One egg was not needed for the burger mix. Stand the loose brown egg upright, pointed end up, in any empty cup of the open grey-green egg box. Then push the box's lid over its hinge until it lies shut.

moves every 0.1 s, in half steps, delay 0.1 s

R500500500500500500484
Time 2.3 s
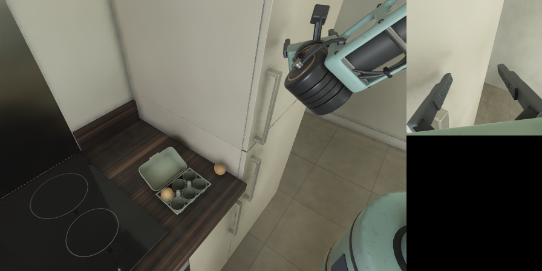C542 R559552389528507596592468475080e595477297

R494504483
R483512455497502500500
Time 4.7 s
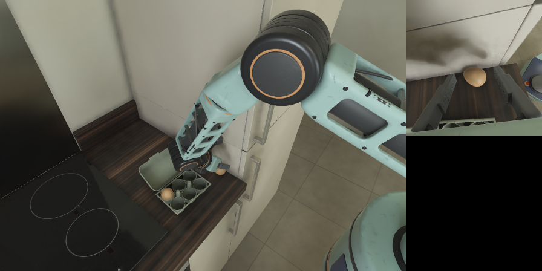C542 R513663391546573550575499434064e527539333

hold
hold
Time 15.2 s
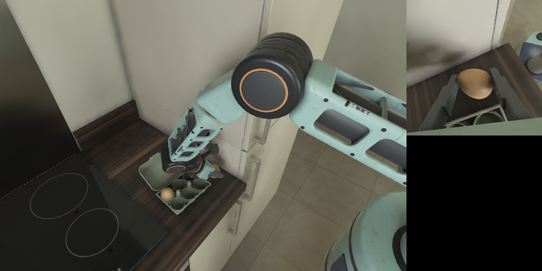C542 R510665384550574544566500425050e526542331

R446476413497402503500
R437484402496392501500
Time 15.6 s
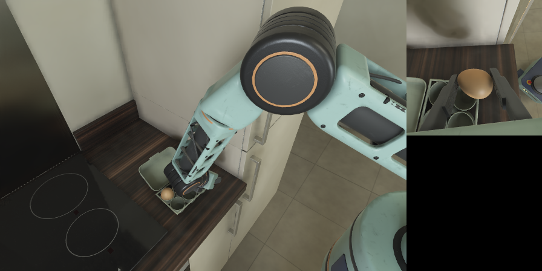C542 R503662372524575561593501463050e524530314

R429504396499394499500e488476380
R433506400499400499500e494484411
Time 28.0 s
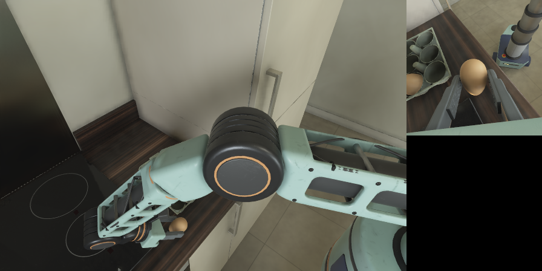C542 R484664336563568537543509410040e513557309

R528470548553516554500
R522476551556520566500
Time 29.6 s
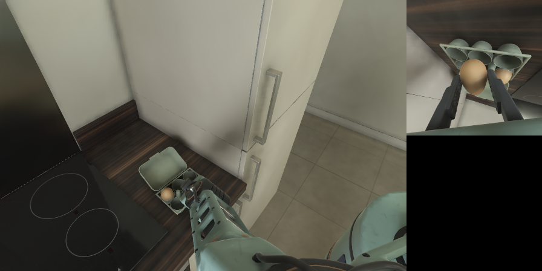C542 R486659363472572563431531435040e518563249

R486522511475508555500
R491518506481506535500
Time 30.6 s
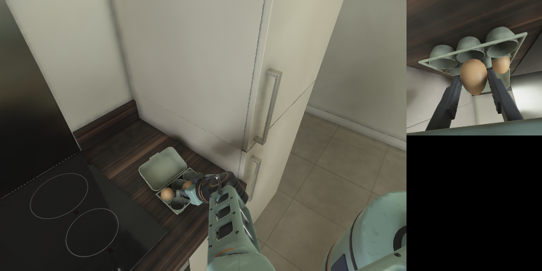C542 R484662365454569556423500436040e517571251

R501516501501498499500
R499530501
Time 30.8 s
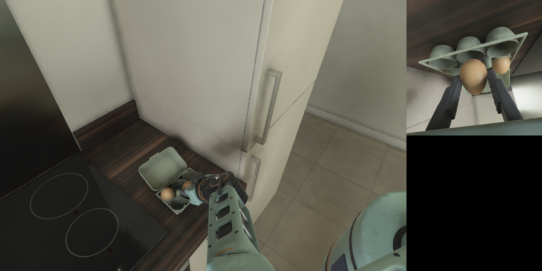C542 R484662365454569556423500436040e516571251

R499536501500498497500
R500530500
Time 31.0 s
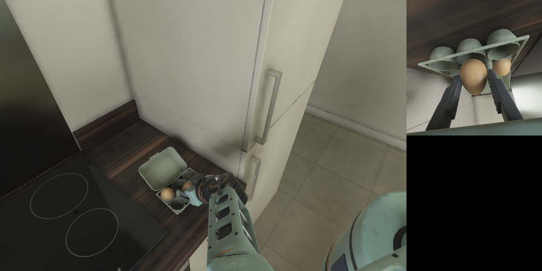C542 R484664365454569556423501436040e516574251

R500518500
hold
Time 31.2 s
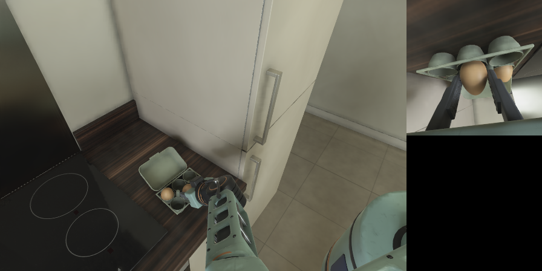C542 R484667365455570555423501436040e516575252

hold
hold
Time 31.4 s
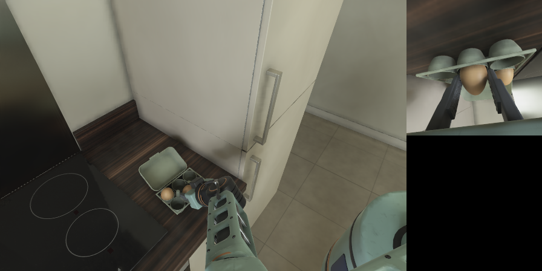C542 R484668365455570555424501436040e516576252

hold
R501500501500498500506
Re501514496
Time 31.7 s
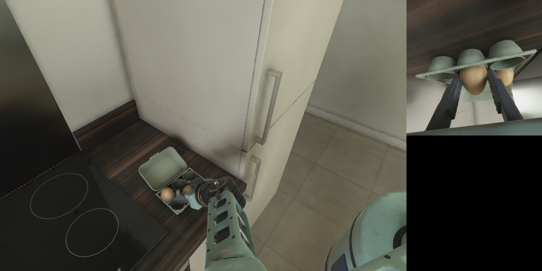C542 R484668365455570555424501435040e516576252

hold
R501498499
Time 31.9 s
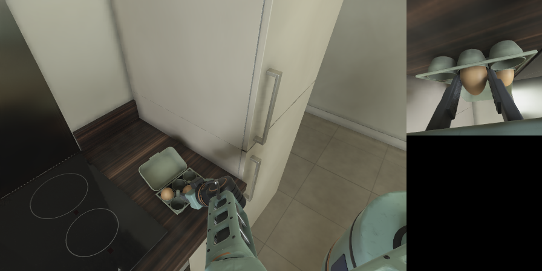C542 R484668366454570555424501435046e516577252

hold
hold
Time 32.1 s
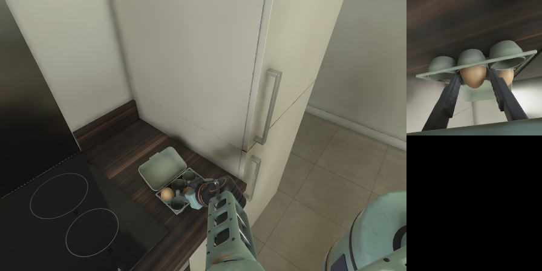C542 R484668365454570555424501435046e516577251

hold
R500500500
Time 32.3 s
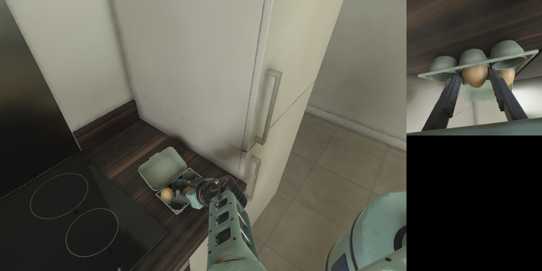C542 R484668365454570555424501435046e516577251

R497500500
hold
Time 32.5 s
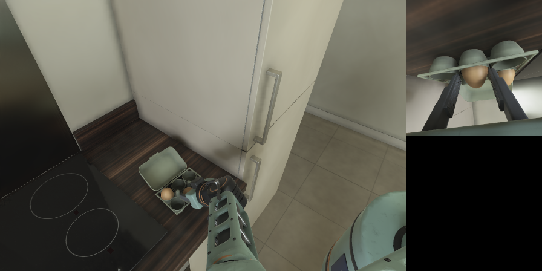C542 R484668365454570555424501435046e516577251

hold
hold
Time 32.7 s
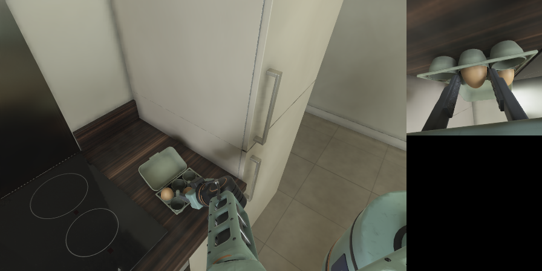C542 R484668365454570555424501435045e516577251

hold
hold
hold
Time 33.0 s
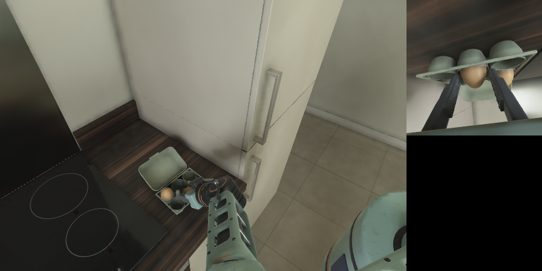C542 R484668365454570555424501435046e516577251

hold
R503488503
R504476501
R504462501
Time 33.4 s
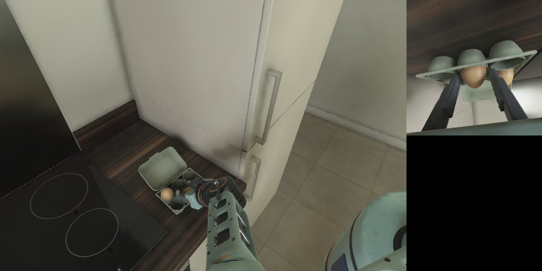C542 R484667365454570555424501435046e516576251

R499456499500504503500
R479454501499514507500
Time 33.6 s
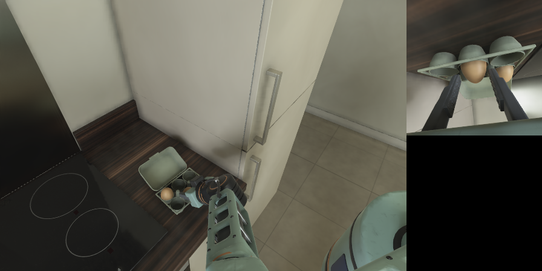C542 R484664365454570555424501435046e516573251

R452454505494530517500
R418462513488556531500
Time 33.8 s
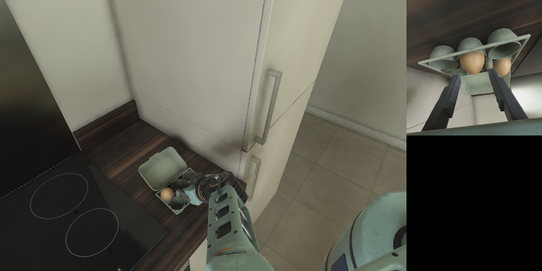C542 R483661365455569556422500438046e516568252

R391470520485580548500
R374478523485598559500
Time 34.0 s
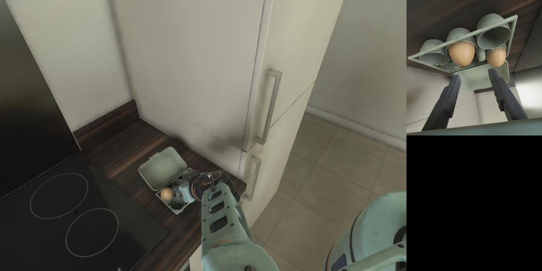C542 R476658367458567561414491449046e516561255

R370484522488608568500
R371486520494608571500e483568525
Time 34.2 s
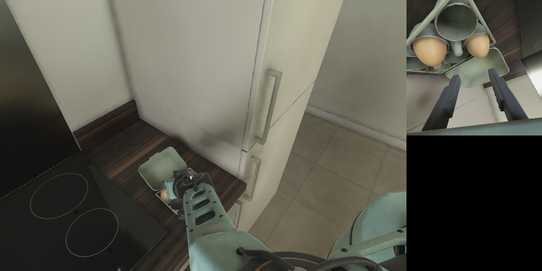C542 R466656369464563569407475474046e515561258

R377488520498606569500e480602531
R391490520505594562500
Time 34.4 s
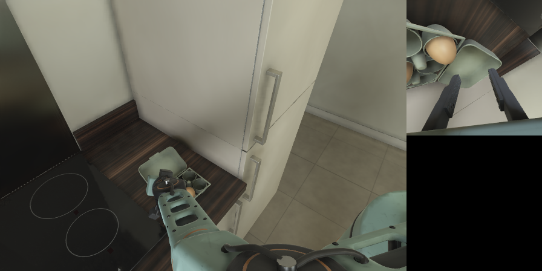C542 R456655371474559576410457502046e514568260

R408492523508582554500
R421500522511570545500
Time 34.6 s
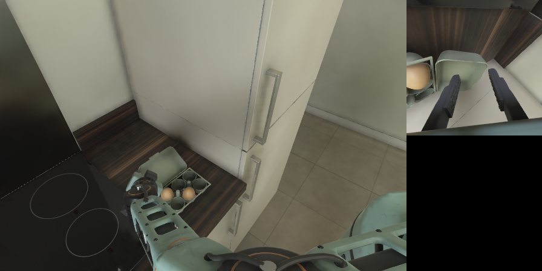C542 R447654373485555583422443524046e512577264

R438512528511562540500
R456528535511554534500
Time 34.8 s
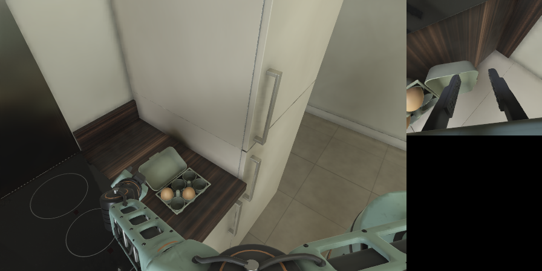C542 R441654375495551586435433536046e511586272

R481542544511538526500
R502546554507522516500
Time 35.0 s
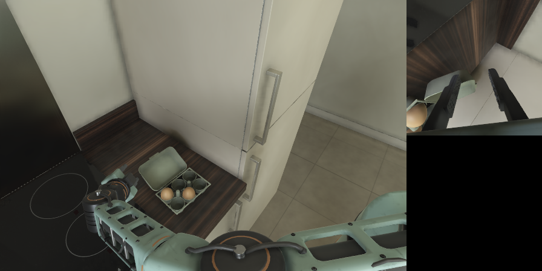C542 R437656377504549587447427543046e510594281

R514544557
R516536557
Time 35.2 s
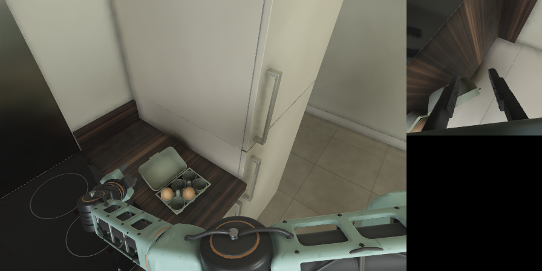C542 R438660381507547588453424544046e511598287

R514524545
hold
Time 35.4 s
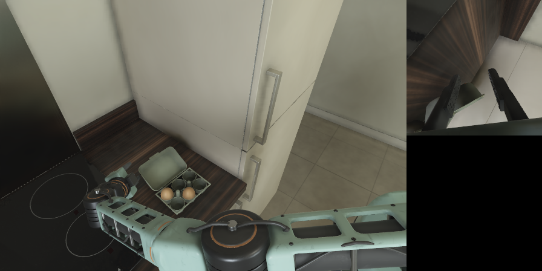C542 R439663386507547588454423544046e511600291

hold
R503500503
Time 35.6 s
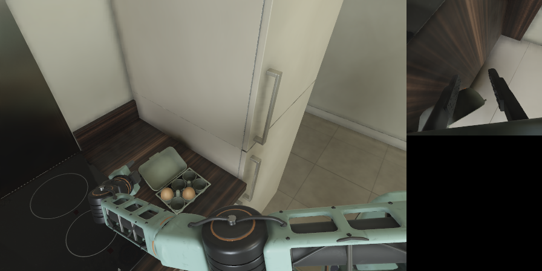C542 R439664388507547588454423544046e511600291

hold
R501500501
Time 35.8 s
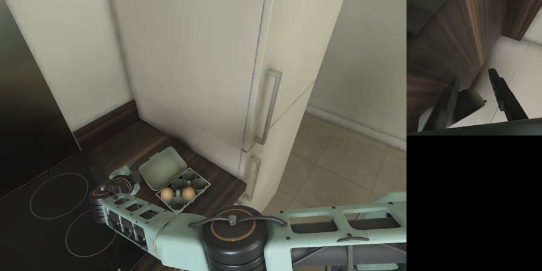C542 R440664388507547588454423544046e512600291

R501500501
R501498501
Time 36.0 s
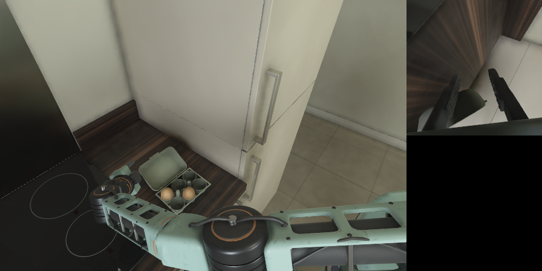C542 R440664388507547588453423544046e512600291

R501494501
R504478499
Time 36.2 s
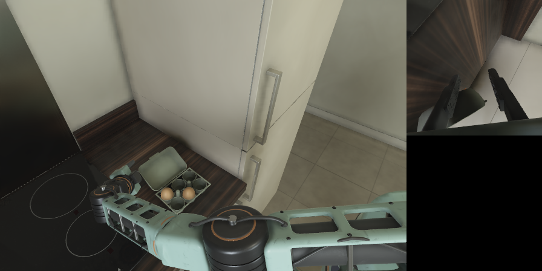C542 R440664388507547588454423544046e511600292

R510458493
R516436485
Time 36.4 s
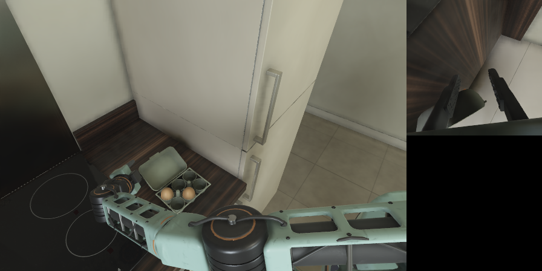C542 R440662388507547588454423544046e511598290

R521426476
R530424468
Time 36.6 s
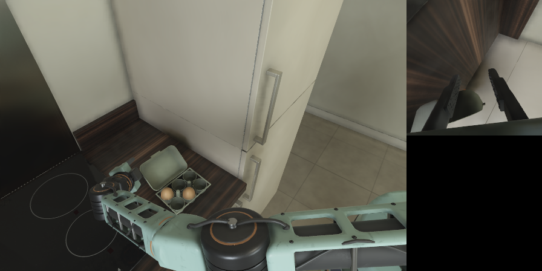C542 R441658387507547588454423544046e510594284

R540428461
R547438454
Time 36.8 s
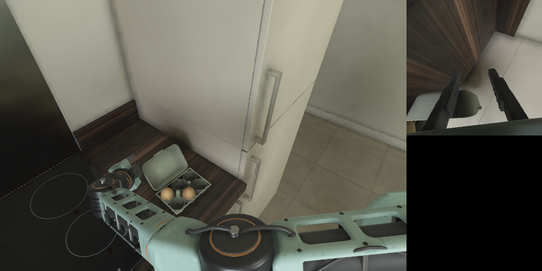C542 R443652385507547588454423544046e510588278

R554446450
R561460445
